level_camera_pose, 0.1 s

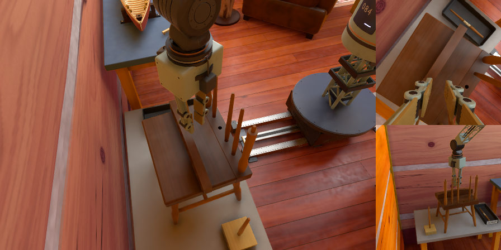R -17 533 382, -1 100 1, 72 0 70, 30. Base. Camera 1398, -5 82 57, 100 6 0
R496633345499600501572500570030 B500500500

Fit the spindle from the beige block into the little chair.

R501633332498600499575502566030
